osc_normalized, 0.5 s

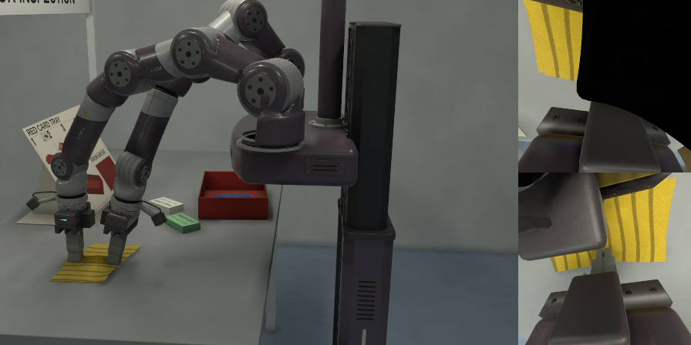R 424 51 16, 24 -1 -97, -7 -100 0, 3. L 516 46 14, 1 -1 -100, 6 100 -1, 2. Base. Camera 7 1346 580, 6 -96 -26, -100 -7 1

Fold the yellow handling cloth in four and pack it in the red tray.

[-0.002, -0.003, 0.073, 0.000, 0.000, 0.000, 0.91, 0.006, 0.003, 0.074, 0.000, 0.000, 0.000, 0.91, 0.000, 0.000, 0.000]
